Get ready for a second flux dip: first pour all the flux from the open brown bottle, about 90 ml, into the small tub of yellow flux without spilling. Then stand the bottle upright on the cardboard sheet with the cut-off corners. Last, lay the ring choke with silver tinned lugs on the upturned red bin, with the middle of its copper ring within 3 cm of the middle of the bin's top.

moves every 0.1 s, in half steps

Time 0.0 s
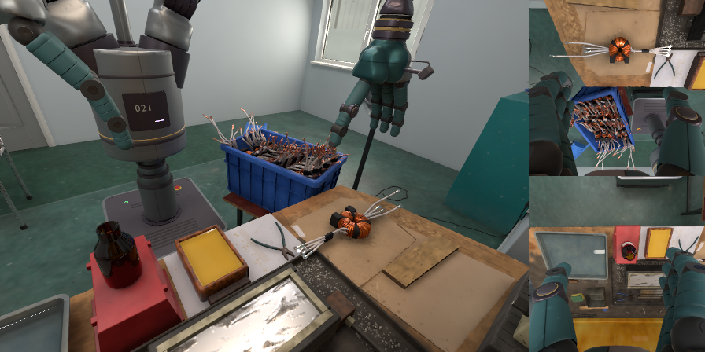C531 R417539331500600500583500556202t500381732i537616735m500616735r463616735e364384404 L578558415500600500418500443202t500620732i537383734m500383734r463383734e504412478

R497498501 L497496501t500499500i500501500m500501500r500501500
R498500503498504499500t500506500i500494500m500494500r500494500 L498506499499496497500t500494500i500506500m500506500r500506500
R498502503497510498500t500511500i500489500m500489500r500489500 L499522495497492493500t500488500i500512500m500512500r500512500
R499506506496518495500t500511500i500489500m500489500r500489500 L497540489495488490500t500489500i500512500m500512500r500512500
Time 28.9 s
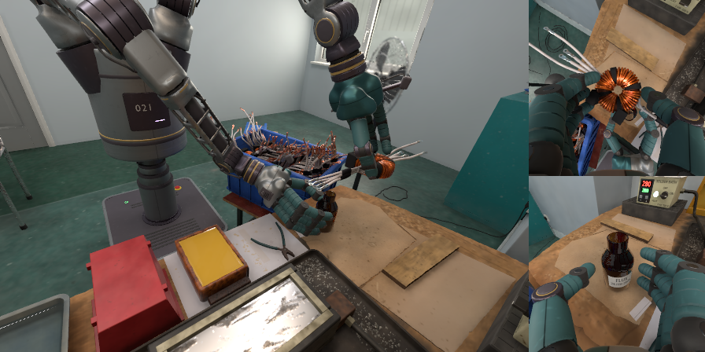C531 R554623404589535470468500405102t500434732i537564735m500564734r463564734e424500398 L582571400547588491462511408113t500568732i537453735m500427735r463432735e472413445

R441474520t500485500i500514500m500514500r500514500
R430468523
R423466526
R420466528r500501500e479474473
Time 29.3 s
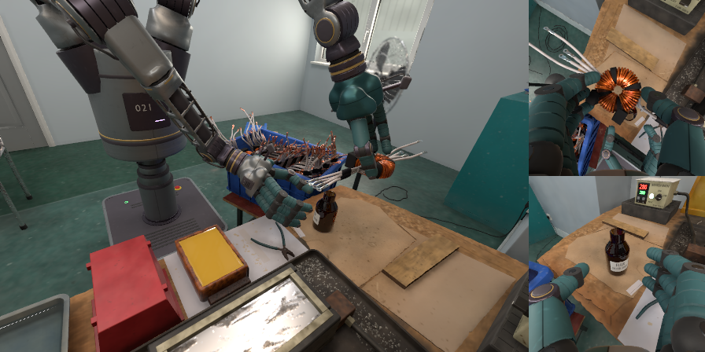C531 R538617409589536470468500405124t500423732i537575735m500575734r463575734e419493392 L582571400547588491462511408113t500568732i537453735m500427735r463432735e472413445

R421466527e480478476
R429468525e480484479
R438472521e483490482
R453478516e491500492
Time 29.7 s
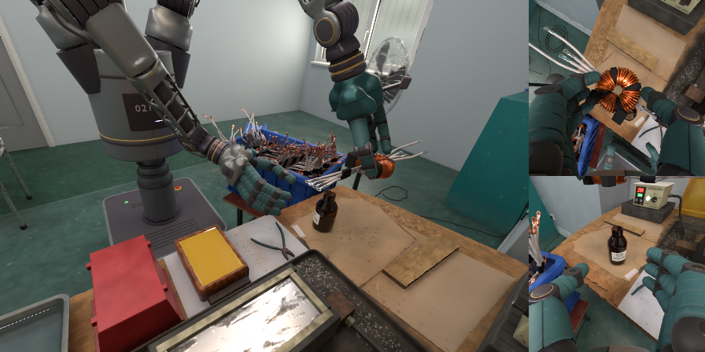C531 R523611414589536470468500405124t500422732i537575735m500575734r463575734e415487387 L582571400547588491462511408113t500568732i537453735m500427735r463432735e472413445

R467484512
R483490508
R493494503
hold
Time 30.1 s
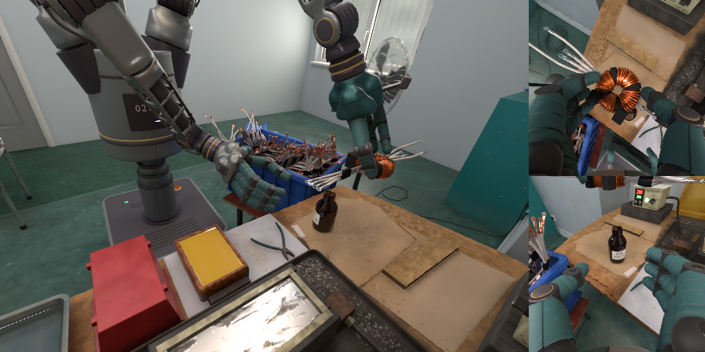C531 R520610415589535470468500405124t500422732i537575735m500575734r463575734e414487386 L582571400547588491462511408113t500568732i537453735m500427735r463432735e472413445

hold
R479494496501502498500 L478490494
R458492488 L458492484501502498500
R433490480498504499500 L431496472501506498500
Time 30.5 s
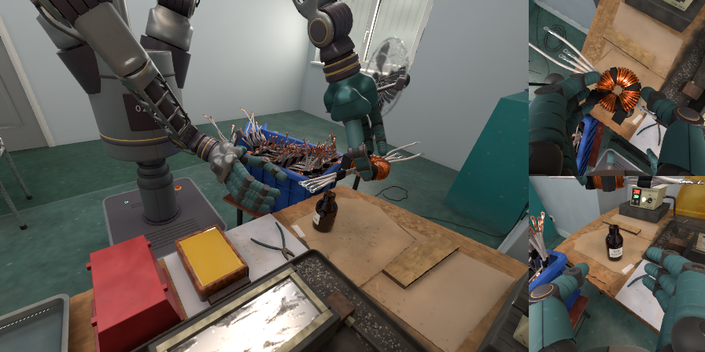C531 R514609413588535469467500406124t500422732i537575735m500575734r463575734e412487384 L577572397547588490461511409113t500568732i537453735m500427735r463432735e469413443

R416488472498506499500 L416498465501506498500
R404486470499508497500e459498468 L404500462501506498500
R399488466501508498500e456498469 L400500460501508498500
R396488467499508497500e453504469 L399500458500508500500
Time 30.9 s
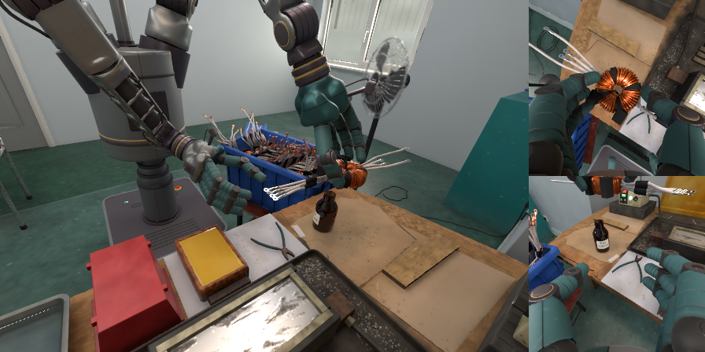C531 R493607406587535465462500407124t500422732i537575735m500575734r463575734e403485377 L556574389547587487456511411113t500568732i537453735m500427735r463432735e455411437

R396488467498508499500 L398502459502508501500
R396488467498508499500 L398502457502506501500
R395488464499510497500 L397502458502506501500
R396488467499510497500e448508473 L398500459500508500500
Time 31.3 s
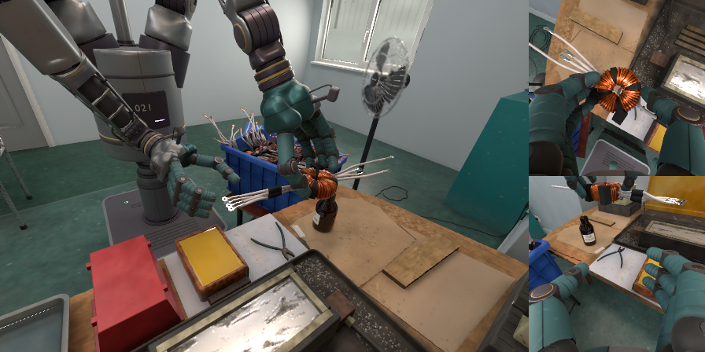C531 R470605399585535460457501410125t500422732i537575735m500575734r463575734e391484370 L534576379546588485451511413113t500568732i537453735m500427735r463432735e438412432

R398488468497510498500 L400500460500508500500
R398488468497508498500 L400502460500508500500
R396488467498508499500e439508477 L399502458500508500500
R396488467498510499500e443506479 L398502459502508501500
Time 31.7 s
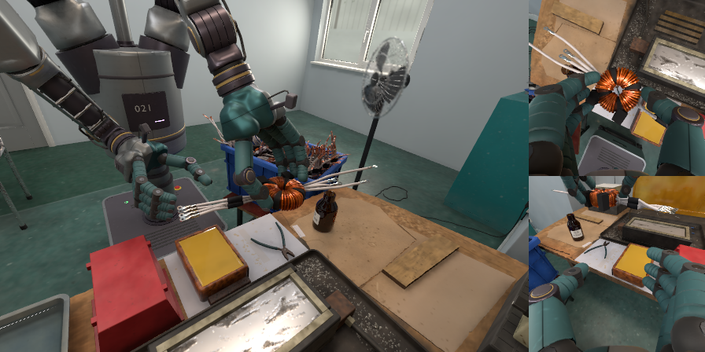C531 R447603392582535456452500412125t500422732i537575735m500575734r463575734e379484364 L512579369545588482446511416113t500568732i537453735m500427735r463432735e421414429

R399488466498510499500e440504480 L400502460502508501500
R398488468498510499500e439504481 L403500460500508500500e441516492
R396488467498510499500e438504483 L403502460500510500500e442518495
R398488468498510499500e437504485 L403500460498510499500e438522495
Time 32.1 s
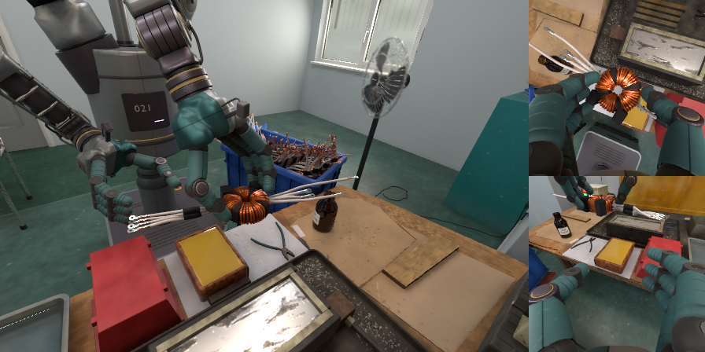C531 R425601384579535450447500415125t500422732i537575735m500575734r463575734e366483360 L491581359544588480441511420113t500568732i537453735m500427735r463432735e405417427

R398488468498508499500e436502487 L400502460498508499500e438522498
R398488468497508498500e435500488 L400500460497508501500e438524498
R398488468498510499500e427498489 L402502461499510502500
R406488471498510499500e388494488 L405500461499510502500
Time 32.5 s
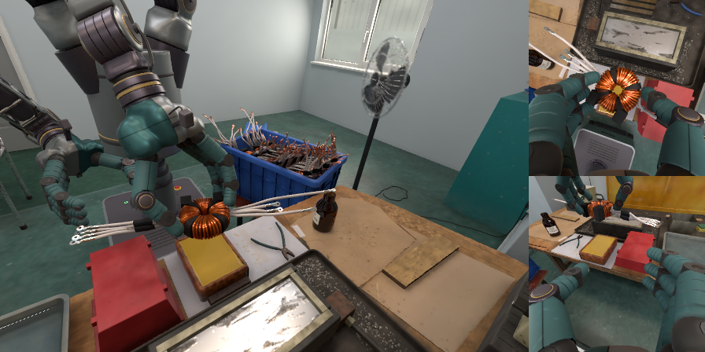C531 R402599377577535446442501418125t500422732i537575735m500575734r463575734e351481357 L469584350542588478436511424113t500568732i537453735m500427735r463432735e390421428

R416490472498508499500e353488492 L404502462500508500500
R434490478498506499500e389486498 L401498459498508499500
R452494487 L400504460497508501500
R477494495 L409512461497510501500
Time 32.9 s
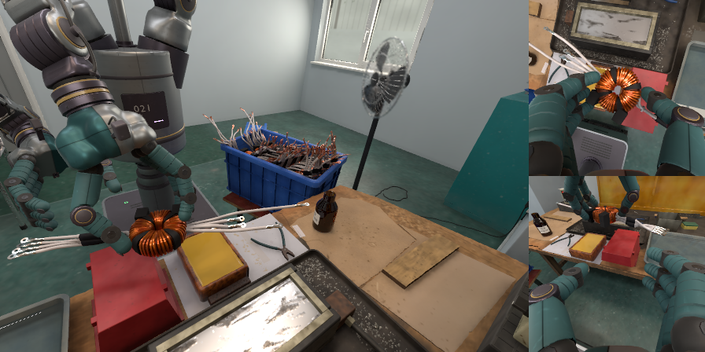C531 R389598373575535443440500420125t500422732i537575735m500575734r463575734e329478356 L447587340541588476433511427113t500568732i537453735m500427735r463432735e377427430

L414526464
L429544471497506501500
L449552480
L472546492
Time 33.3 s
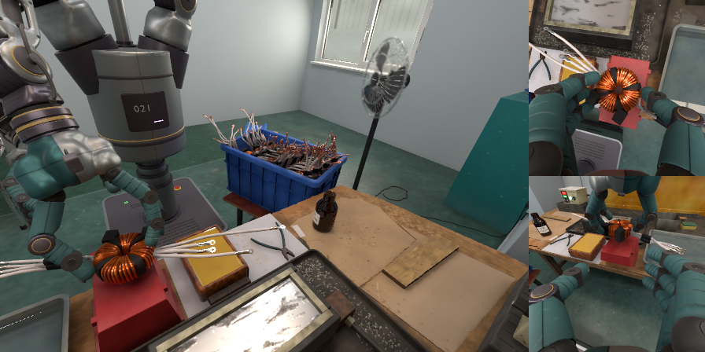C531 R389598373575535443439500420125t500422732i537575735m500575734r463575734e328478356 L433598334540588475431511429113t500568732i537453735m500427735r463433735e367440428

L485530498497502501500
R501494503 L495514501
L496504502
L498502503
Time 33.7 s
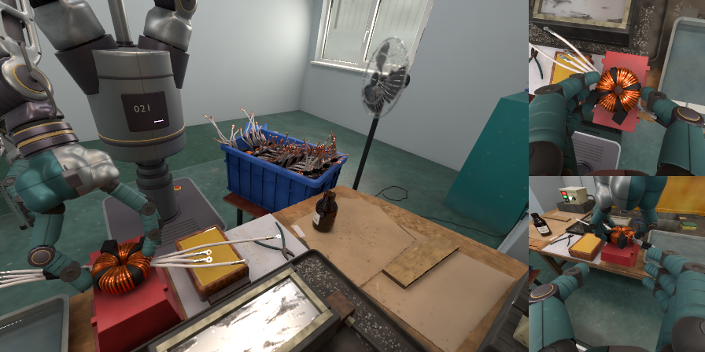C531 R389597373575535443439500420125t500422732i537575735m500575734r463575734e328478356 L431604333540588474430511429113t500568732i537453735m500427735r463433735e366446427

L497502501
hold
hold
hold
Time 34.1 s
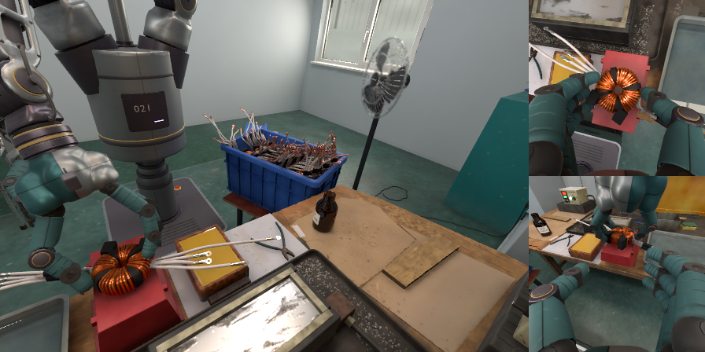C531 R389598373575534443440500420125t500422732i537575735m500575734r463575734e328478356 L431605333540588474430511429113t500568732i537453735m500427735r463432735e366447427

hold
hold
R502496504
hold
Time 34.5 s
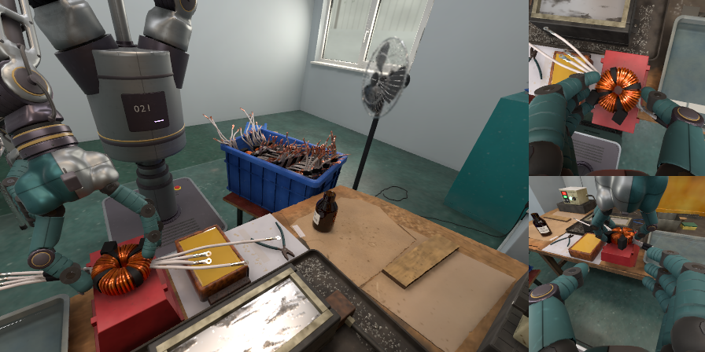C531 R389598373575534443440500420125t500422732i537575735m500575734r463575734e329478356 L431605333540588474430511429113t500568732i537453735m500427735r463432735e366447427

hold
hold
L501500503t500489500i500507499m500505500r500505500
Lt500501500i500501500m500501500r500501500
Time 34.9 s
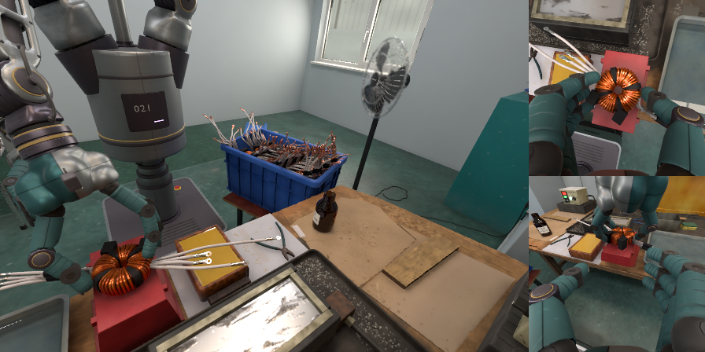C531 R389597373575534443440500420125t500422732i537575735m500575734r463575734e329478356 L431605333541588474430512429114t500569732i537453735m500427735r463432735e366447427

Li500499500m500499500r500499500
R502498501 Lt500502500i500498500m500498500r500498500
Lt500502500i500497500m500498500r500498500
Lt500503500i500496500m500497500r500497500
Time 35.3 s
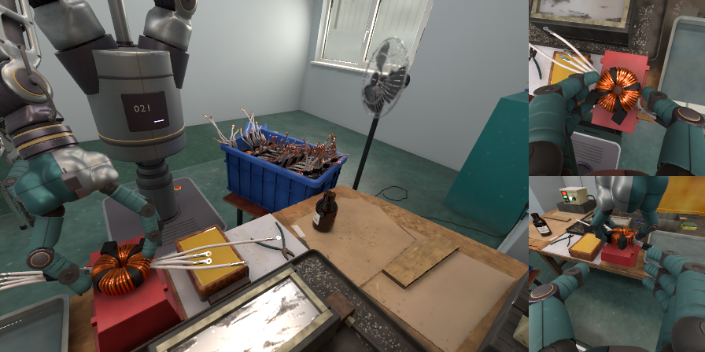C531 R389598373575534443440500420125t500422732i537575735m500575734r463575734e329478356 L431605333540588474430511429119t500571732i537451735m500424735r463430735e366447427

Lt500508500i500485500m500491500r500491500
Lt500512500i500479500m500485500r500485500
Lt500509500i500473500m500490500r500485500
Li500479499m500497500r500495500
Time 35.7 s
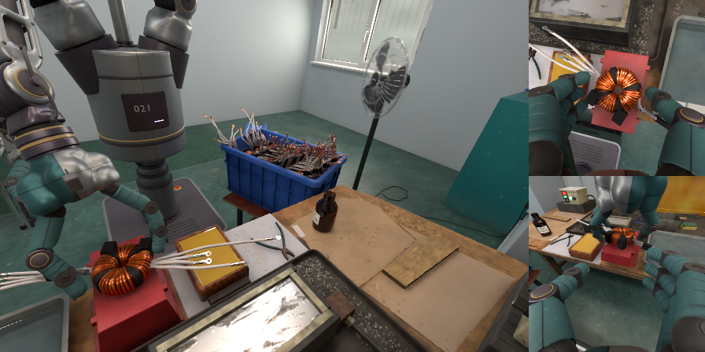C531 R390598373575534443440500420125t500422732i537575735m500575734r463575734e329478356 L431605333540588474430511429141t500581732i537428735m500412735r463415735e366447427

Li500488500m500503500r500503500
Li500496500m500505500r500506500
L501488503t500507500i500493500m500497500r500498500
L501474503t500512500i500490500m500491500r500491500
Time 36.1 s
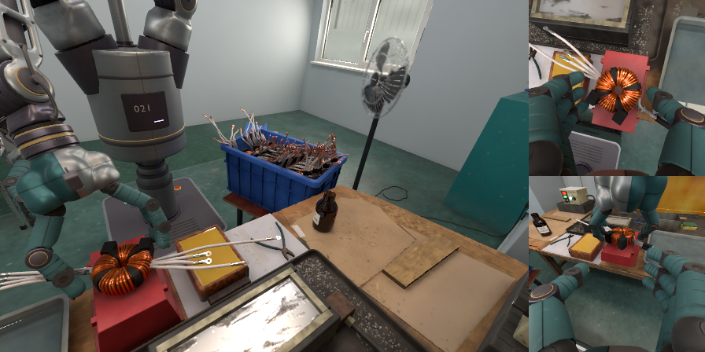C531 R390598373575534443440500420125t500422732i537575735m500575734r463575734e329478356 L431604333540588473430510429142t500584732i537418735m500413735r463418735e366447427

L500454504m500492500
L499438509m500497500
L499426518m500502500e503442518
L498418529
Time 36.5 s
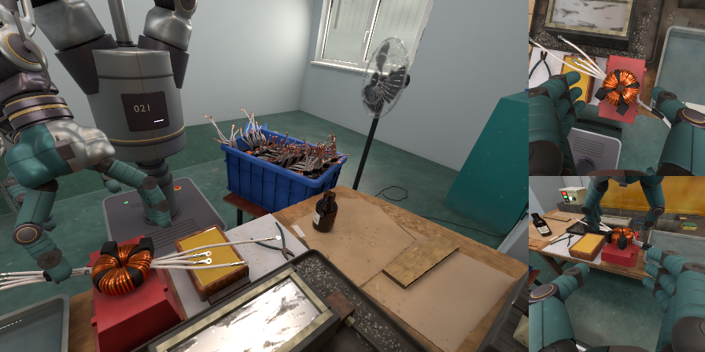C531 R389598373575534443440500420125t500422732i537575735m500575734r463575734e329478356 L431590336540588473430510430155t500592732i537411735m500408735r463410735e366436431

L498414538
L498420550
L497428552
L499438548
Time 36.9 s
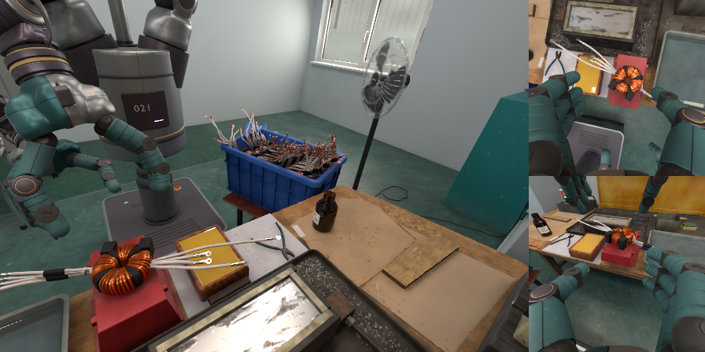C531 R389598373575534443440500420125t500422732i537575735m500575734r463575734e329478356 L430574346539588472429509430155t500593732i537410735m500409735r463410735e364419440

L500450538
L499464528
L500478519
L500488507
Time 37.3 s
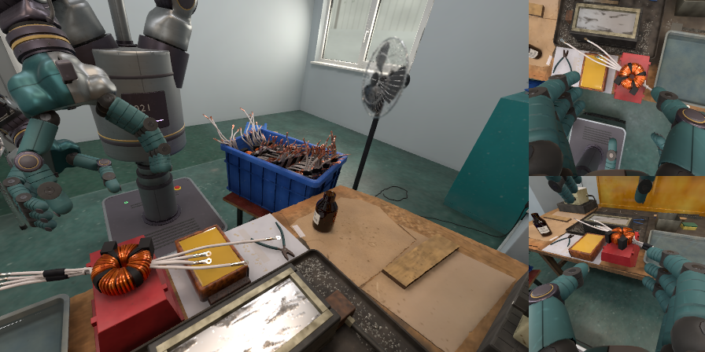C531 R390598373575534443440500420125t500422732i537575735m500575734r463575734e329478356 L429567351539588473430510430155t500593732i537410735m500409735r463410735e363411446

hold
hold
hold
hold
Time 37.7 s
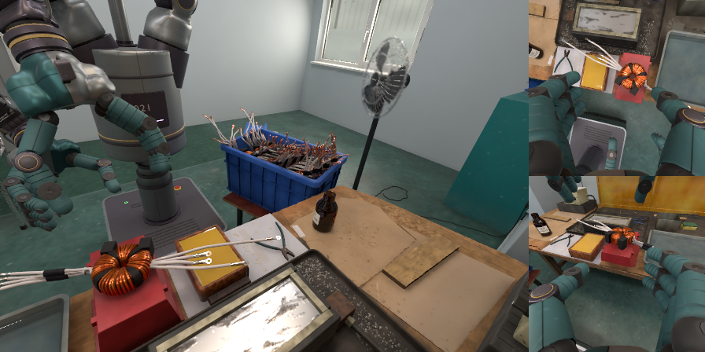C531 R390598373575534443440500420125t500422732i537575735m500575734r463575734e329478356 L430567351540588474430511429155t500593732i537410735m500409735r463410735e363412446

hold
L504498505
hold
R501496503
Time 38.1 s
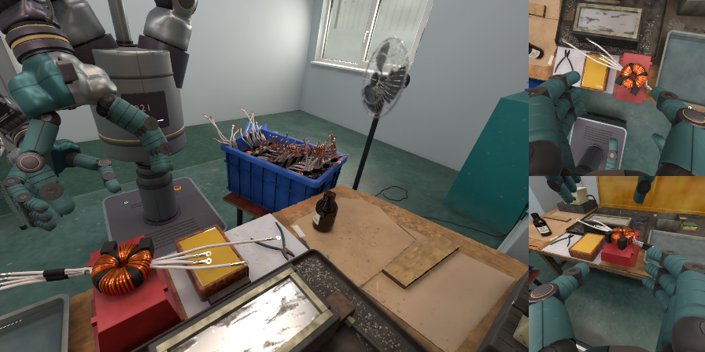C531 R390598373575534443440500420125t500422732i537575735m500575734r463575734e329478356 L430568351540588474430511429155t500593732i537410735m500409735r463410735e363412446

hold
L500496504
hold
L501496503
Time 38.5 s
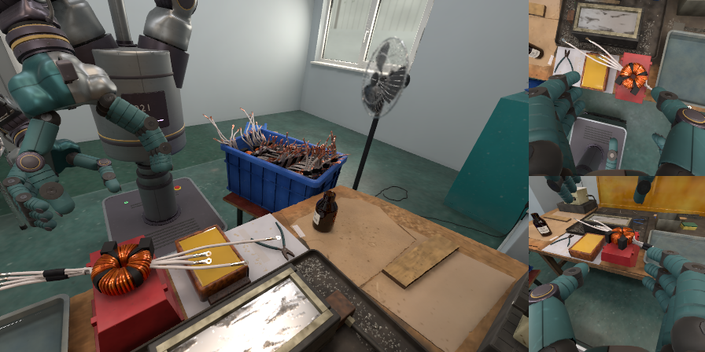C531 R390598373575534443440500420125t500422732i537575735m500575734r463575734e329478356 L430568351540588473430511429155t500593732i537410735m500409735r463410735e363411446

hold
hold
hold
hold
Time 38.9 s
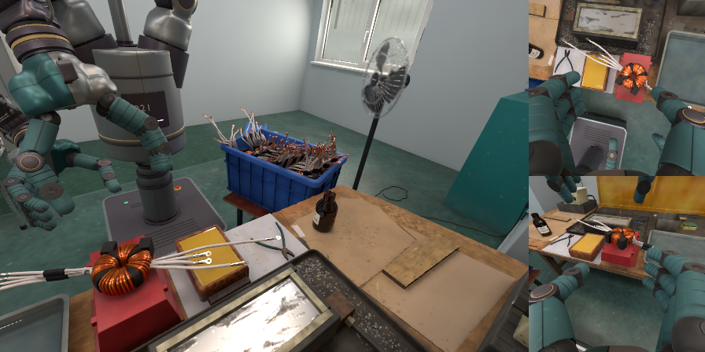C531 R390598373575534443440500420125t500422732i537575735m500575734r463575734e329478356 L430568351540588474430511429155t500593732i537410735m500409735r463410735e363412446

hold
hold
hold
hold
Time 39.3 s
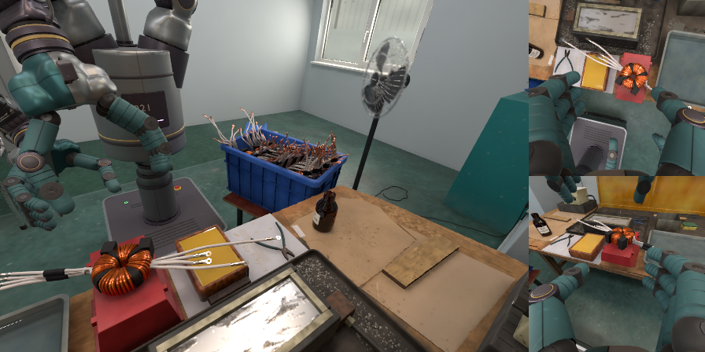C531 R390598373575534443440500420125t500422732i537575735m500575734r463575734e329478356 L430568351540588474430511429155t500593732i537410735m500409735r463410735e363412446

hold
hold
hold
hold
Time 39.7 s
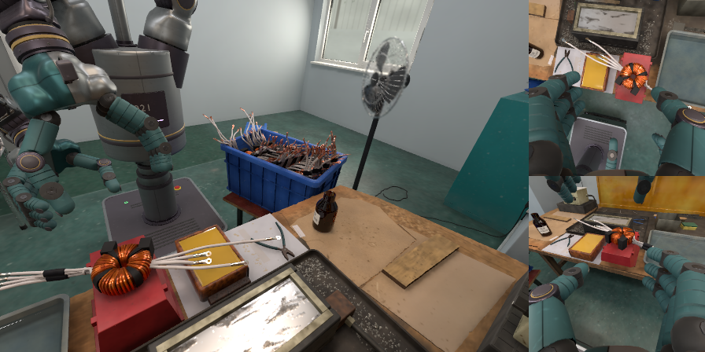C531 R390598373575534443440500420125t500422732i537575735m500575734r463575734e329478356 L430568351540588474430511429155t500593732i537410735m500409735r463410735e363412446

done
